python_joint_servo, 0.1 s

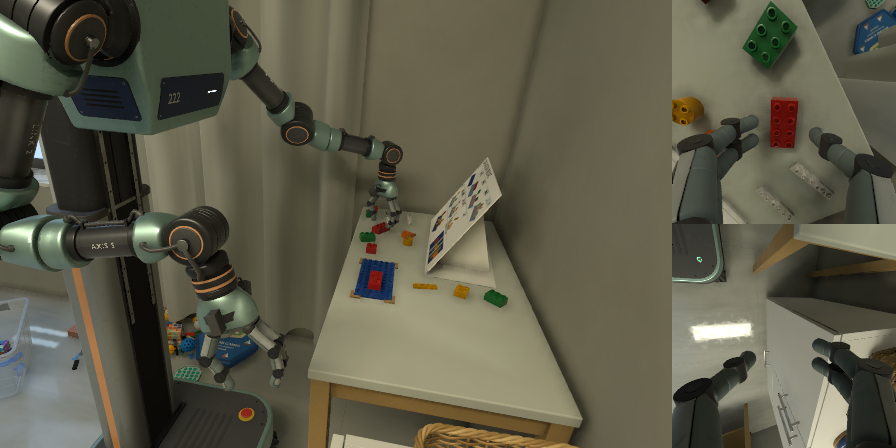R joints -30 8 130 0 -80 1, 333 -278 105, 34 -9 -94, 94 10 33, 62, tips 0 -40 146, 12 39 147, -12 39 147. L joints 24 36 47 33 -78 -60, 476 565 41, 0 0 -100, -81 58 0, 55, tips 0 36 145, 12 -35 146, -12 -36 146. Torso joints 761. Base. Camera 517 -717 569, -14 91 -40, 98 18 6
right.servo_j([-0.526, 0.142, 2.271, 0.000, -1.398, 0.011])
right.gripper.move(0.062)
right.move_thumb(0.000, -0.040, 0.146)
right.move_index(0.012, 0.039, 0.147)
right.move_middle(-0.012, 0.039, 0.147)
left.servo_j([0.425, 0.625, 0.815, 0.579, -1.360, -1.043])
left.gripper.move(0.055)
left.move_thumb(0.000, 0.036, 0.145)
left.move_index(0.012, -0.035, 0.146)
left.move_middle(-0.012, -0.036, 0.146)
torso.move(0.761)
base.move(0.000, 0.000, 0.000)

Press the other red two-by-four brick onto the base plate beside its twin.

left.servo_j([0.459, 0.602, 0.724, 0.556, -1.306, -1.076])
left.gripper.move(0.047)
left.move_thumb(0.000, 0.032, 0.145)
left.move_index(0.012, -0.031, 0.146)
left.move_middle(-0.012, -0.031, 0.146)
